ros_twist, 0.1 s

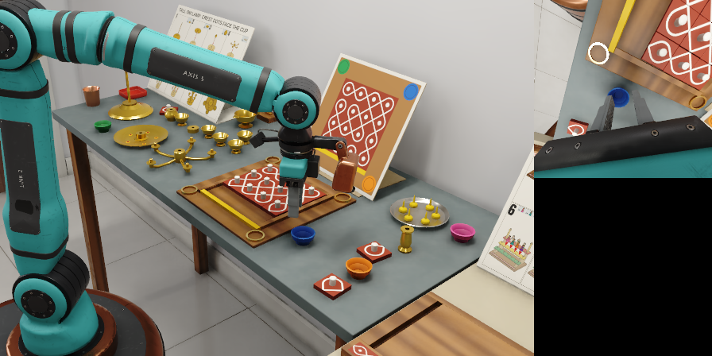R 509 -350 75, 0 1 -100, 68 73 1, 32. Camera -83 -1249 703, 45 76 -46, 86 -51 0

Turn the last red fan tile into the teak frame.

twist: {linear: {x: -0.053, y: -0.271, z: 0.001}, angular: {x: 0.00, y: -0.07, z: 1.47}}
gripper: {position: 0.032}
